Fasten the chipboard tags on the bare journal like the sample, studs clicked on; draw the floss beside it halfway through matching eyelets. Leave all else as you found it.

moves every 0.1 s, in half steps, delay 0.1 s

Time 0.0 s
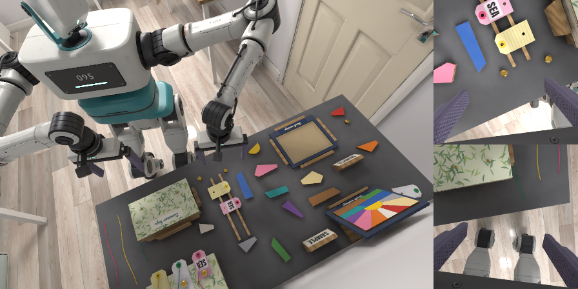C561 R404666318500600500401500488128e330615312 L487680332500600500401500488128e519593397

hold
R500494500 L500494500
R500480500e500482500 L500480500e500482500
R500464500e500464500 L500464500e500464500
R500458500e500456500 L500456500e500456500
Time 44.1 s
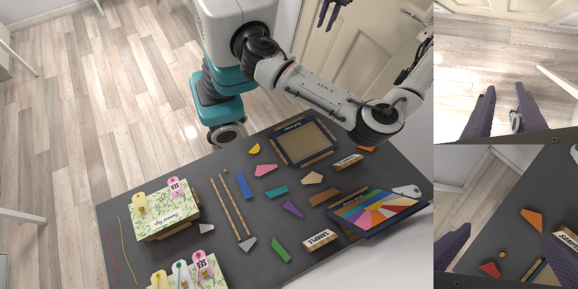C561 R635672361506600494432500427116e571609316 L602667484500600500565500424034e547609534

R522526379492560495500
R520526381494558498500
R520526385494554498500
R519526395494546498497e498498498
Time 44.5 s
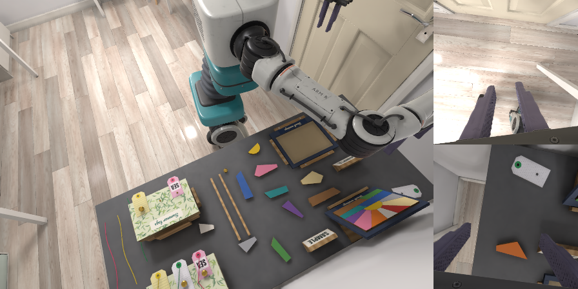C561 R639678334504599488407500465116e567611313 L602667484500600500565500424034e547609534

R516528411496530498497
R515528425498516498497
R512530437498506500497
R512530447498500500497
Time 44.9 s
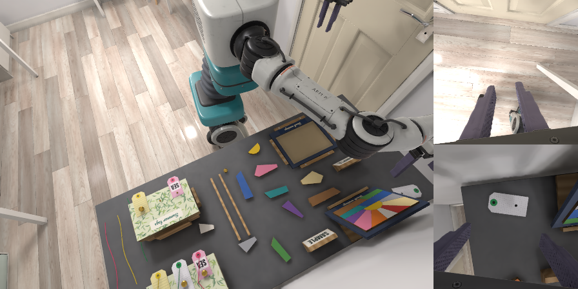C561 R643684315502599485401500485113e568611314 L602667484500600500565500424034e547609534

R509522460
R504514474
R503506488
hold
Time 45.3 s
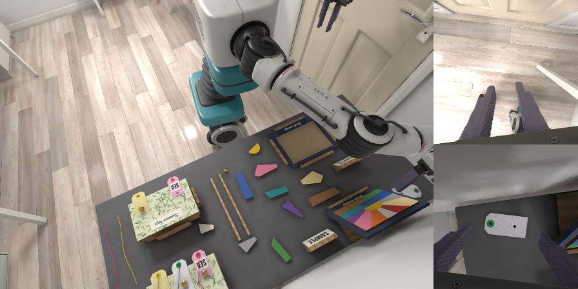C561 R645689307502599485401500484113e569613314 L602667484500600500565500424034e547609534

hold
hold
R500510498500500500489
R500524498500500500484
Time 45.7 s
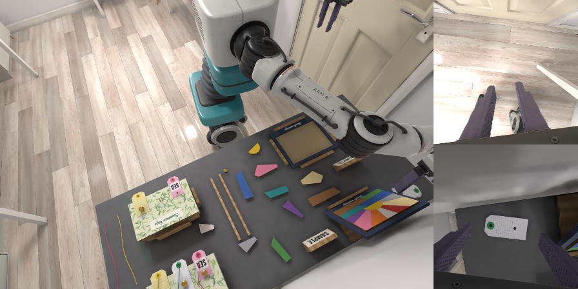C561 R645689307502599485401500484113e569613315 L602667484500600500565500424034e547609534

R498538498500498500500
R498544496
R500538496500498498500
R500528498
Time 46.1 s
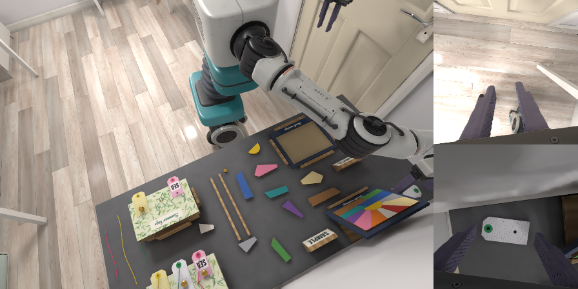C561 R644697306502599485401500483097e569616316 L602667484500600500565500424034e547609534

R500518498
R500510498
hold
hold
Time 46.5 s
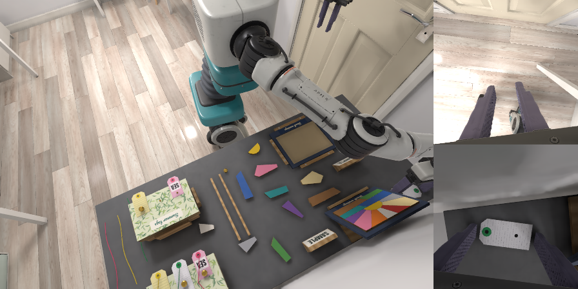C561 R645700306503599485401500483097e569617316 L602667484500600500565500424034e547609534

R502504498500500500485
hold
hold
hold
hold
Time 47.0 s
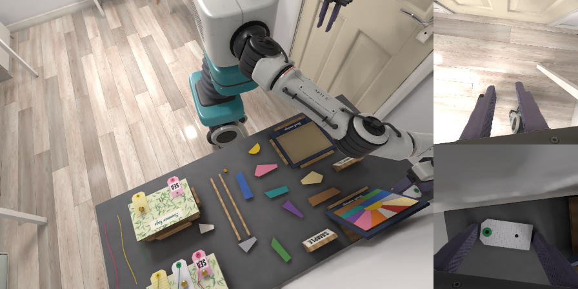C561 R645700306503599485401500483085e570617316 L602667484500600500565500424034e547609534

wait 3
R500494502
R498482504
R497464508500502500500
R493450516500506500500
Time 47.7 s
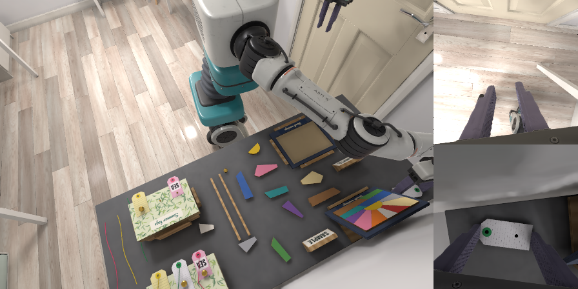C561 R644698306503599485401500483085e569615315 L602667484500600500565500424034e547609534

R484446535500514500500
R472448552500524500500
R465450568500532500500
R461454576500540502500
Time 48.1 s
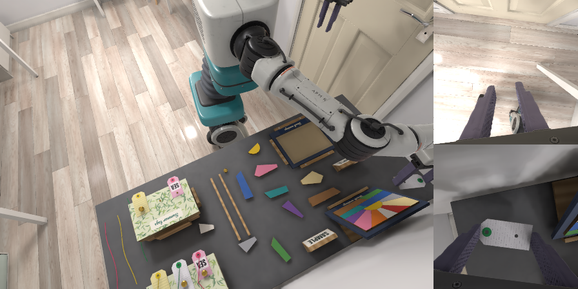C561 R641687314502599485400501493085e566612312 L602667484500600500565500424034e547609534

R461460578500548502500
R461466576500556502500
R461474572502568500500
R463482568502580500500
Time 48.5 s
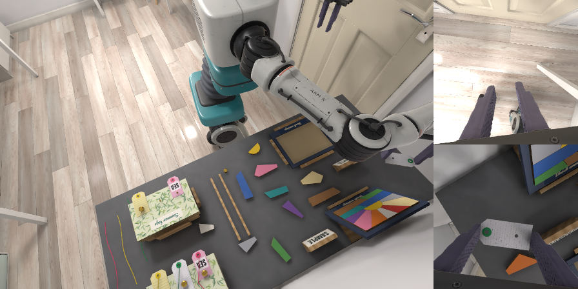C561 R631678332495599485406501535085e566610312 L602667484500600500565500424034e547609534

R466486564502586502500e511494509
R468488566502588502500
R468486566500588500500
R468488564500588500500
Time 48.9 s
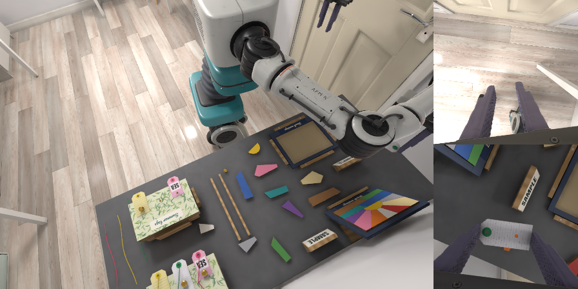C561 R624674346487599492447500585085e568610313 L602667484500600500565500424034e547609534

R468488564500588502500
R468488564502588502500
R470486566502586500500
R470486564500588500500
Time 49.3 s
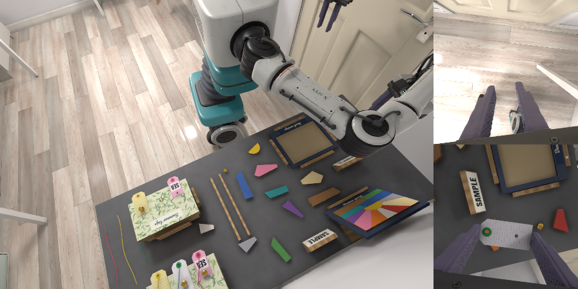C561 R617672359485599500502500600085e567610313 L602667484500600500565500424034e547609534

R472486564500588500500
R472488564500588502500
R474488562502584502500e498492498
R476488557502578500500
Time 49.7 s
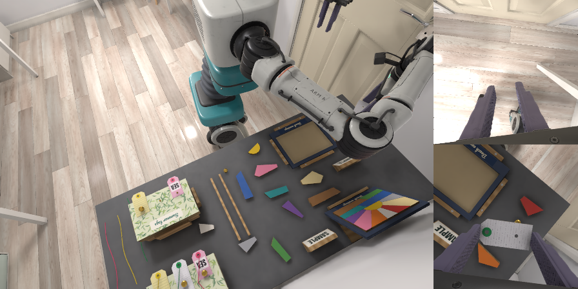C561 R610669375489599510570500572085e567609312 L602667484500600500565500424034e547609534

R481490543500560500500
R488494527500540502500
R495498514502520502500
hold
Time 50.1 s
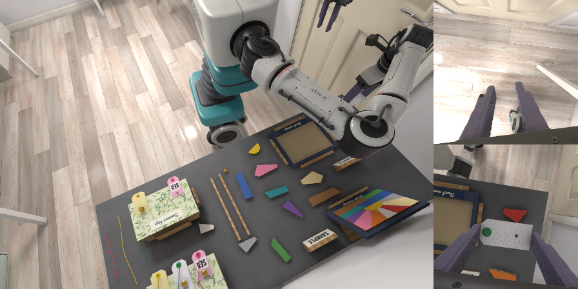C561 R606667383494599514591500541085e567609313 L602667484500600500565500424034e547609534

hold
hold
B499500500
B493500501
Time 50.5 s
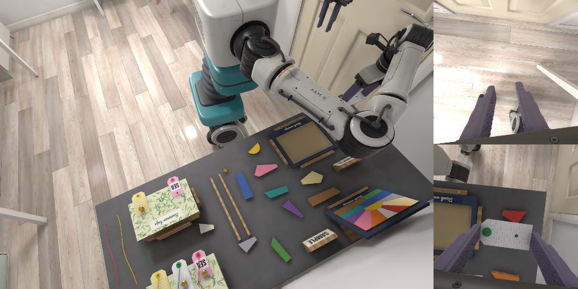C561 R606667383494599515592500539085e566609312 L602667484500600500565500424034e546609534

B483500503
B471500504
B460500506
B450500508
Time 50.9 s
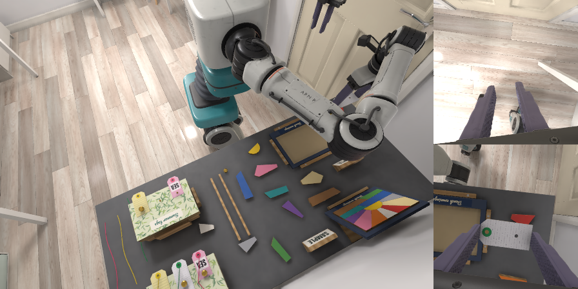C561 R595667382493599515592500540085e557609310 L590667482500600500565500424034e534609531

B443499509
B439499509
B437499510
B437500510
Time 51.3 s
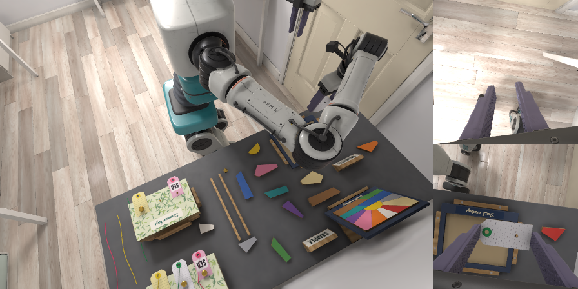C561 R571667377493599515591500542085e534609305 L563667478500600500568500426034e505609525

B439500509
B444500508
B451499508
B459499507
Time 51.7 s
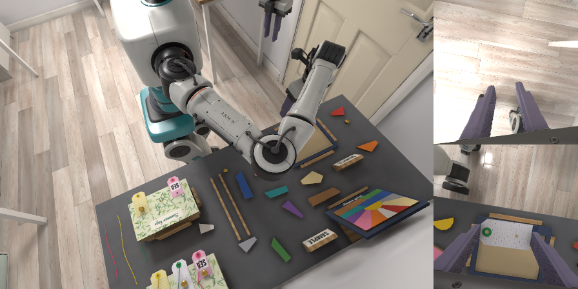C561 R550667373493599514590500545085e518609300 L539667473500600500569500428034e484609520

B469500505
B481500503
hold
B500500497
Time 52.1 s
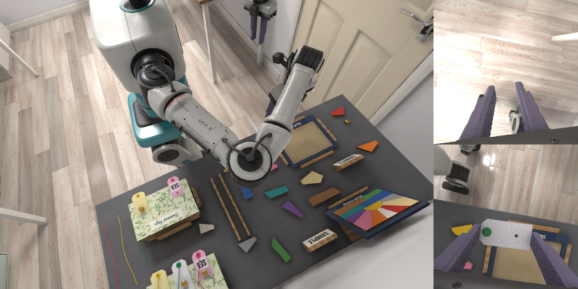C561 R539666371493599514589500546085e506609297 L527667471501600500570500429034e468609516

B501500490
B500500483
B500500476
L500500498 B500500470
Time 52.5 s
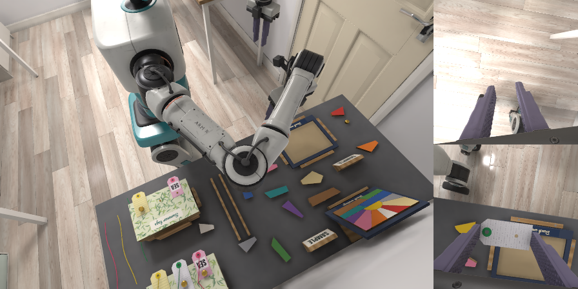C561 R538667365493599515591500541085e501609293 L531667466500600500567500426034e474609514

B499500464
L500500498 B499500458
R498498498 B500500452
B500500446
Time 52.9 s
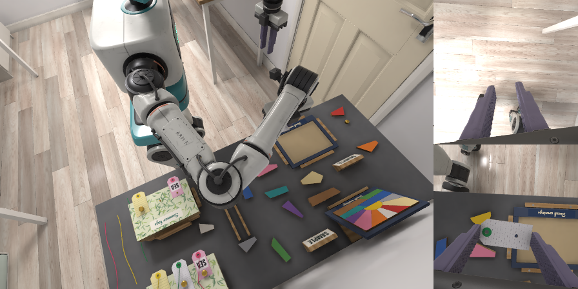C561 R532667350495599515596500529085e486609283 L538667450500600500557500418034e488609505

B500500441
B500500437
B500500433
B500500429
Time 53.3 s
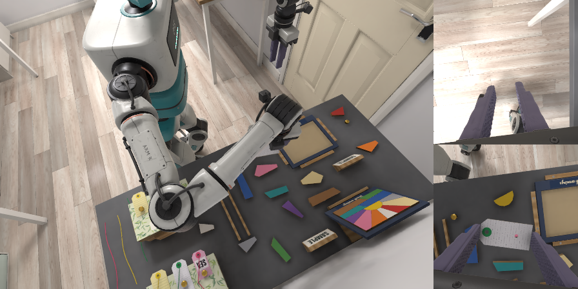C561 R521667332498599516599500513085e468609275 L544667430500600500542500409034e501609495

R498500498 L500500498 B500500425
B500500422
B500500420
R500500500498500500500 B500500419
